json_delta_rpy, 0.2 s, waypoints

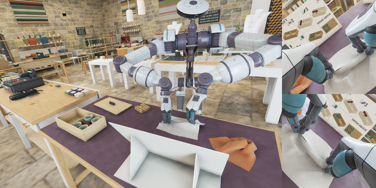R 637 -180 861, 0 0 -100, 100 -4 0, 0, tips 21 48 154, 31 63 155, 6 61 154. L 682 -30 900, 1 -1 -100, -90 44 -1, 0, tips 21 -51 153, 31 -62 154, 7 -63 155. Base. Camera 1463 -105 1421, -88 -26 -39, -24 97 -11

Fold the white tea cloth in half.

{"right": {"position": {"x": 0.0, "y": -1.0, "z": 8.0}, "rotation": {"roll": -0.1, "pitch": 0.0, "yaw": 0.0}, "thumb": {"thumb_x": 2.9, "thumb_y": 30.2, "thumb_z": -12.4}, "index": {"index_x": -3.3, "index_y": -21.3, "index_z": -9.5}, "middle": {"middle_x": 0.2, "middle_y": -8.5, "middle_z": -5.0}}, "left": {"position": {"x": 0.3, "y": 0.0, "z": -0.2}, "thumb": {"thumb_x": 3.2, "thumb_y": -25.4, "thumb_z": -10.9}, "index": {"index_x": -2.7, "index_y": 15.7, "index_z": -7.3}, "middle": {"middle_x": 0.4, "middle_y": 10.0, "middle_z": -5.2}}, "base": {"forward": 0.1, "left": -0.1, "turn_left": 0.0}}
